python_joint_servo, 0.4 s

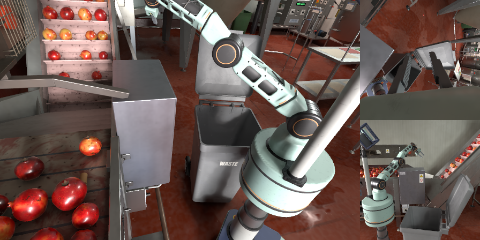R joints -11 54 -1 13 -46 95 -17, 774 -31 1507, 32 -67 -67, 12 -67 73, 37. Torso joints 306. Camera 173 806 1710, 36 -70 -61, -86 -51 8
arm.servo_j([-0.185, 0.946, -0.014, 0.223, -0.796, 1.652, -0.290])
arm.gripper.move(0.037)
torso.move(0.306)

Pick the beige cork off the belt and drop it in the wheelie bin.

arm.servo_j([-0.355, 0.881, 0.090, 0.303, -0.811, 1.675, -0.479])
